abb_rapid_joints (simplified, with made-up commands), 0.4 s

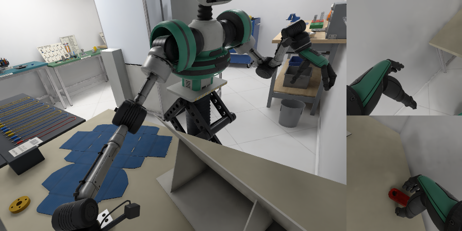R joints 11 51 31 54 54 -58 -29, 396 -727 821, -1 0 -100, 93 -36 -1, 60, tips 15 10 125, 21 84 126, 4 84 125, -12 85 122, -27 86 109. L joints 31 33 -20 136 27 -110 39, 424 166 1015, 0 0 -100, -100 0 0, 96, tips 15 12 123, 21 -106 124, 4 -106 125, -12 -107 122, -28 -104 102. Torso joints 282. Base. Camera 588 -668 1333, -68 53 -51, 66 74 -11
T_ROB_R: MoveAbsJ [10.7,50.7,30.8,54.4,54.4,-58.5,-28.7], v10, fine, tool0;
T_ROB_R: g_MoveTo 59.5;
T_ROB_R: Set_thumb [15.0,9.8,124.6];
T_ROB_R: Set_index [21.0,84.2,125.7];
T_ROB_R: Set_middle [4.1,84.4,125.4];
T_ROB_R: Set_ring [-12.4,84.8,121.7];
T_ROB_R: Set_little [-27.4,86.4,108.9];
T_ROB_L: MoveAbsJ [30.7,32.8,-20.4,136.1,27.3,-110.0,39.1], v10, fine, tool0;
T_ROB_L: g_MoveTo 96.0;
T_ROB_L: Set_thumb [15.1,12.0,123.1];
T_ROB_L: Set_index [21.1,-105.7,124.2];
T_ROB_L: Set_middle [4.0,-106.2,125.3];
T_ROB_L: Set_ring [-12.5,-106.9,121.5];
T_ROB_L: Set_little [-28.1,-104.4,102.2];
Set_torso [282.1];
Set_base [0.0,0.0,0.0];

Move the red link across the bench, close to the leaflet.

T_ROB_R: MoveAbsJ [10.7,50.4,30.7,54.1,54.4,-57.9,-29.1], v10, fine, tool0;
T_ROB_R: g_MoveTo 59.6;
T_ROB_R: Set_thumb [15.1,9.5,124.6];
T_ROB_R: Set_index [21.0,84.3,125.7];
T_ROB_R: Set_middle [4.0,84.7,125.3];
T_ROB_R: Set_ring [-12.5,84.6,121.7];
Set_base [0.1,0.0,0.0];
